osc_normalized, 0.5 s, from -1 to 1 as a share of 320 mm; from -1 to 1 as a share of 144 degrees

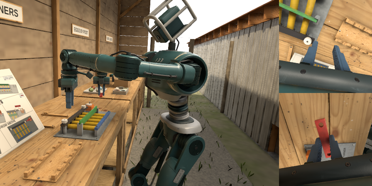R 339 -412 111, -1 0 -100, -98 21 1, 19. L 542 76 172, 0 0 -100, 20 98 0, 36. Base. Camera 529 1003 421, -31 -93 -20, -95 30 6

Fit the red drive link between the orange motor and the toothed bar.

[0.270, 0.296, -0.007, 0.003, -0.002, -0.062, 0.99, 0.000, 0.000, 0.000, 0.000, 0.000, 0.000, 0.34, 0.000, 0.000, 0.000]
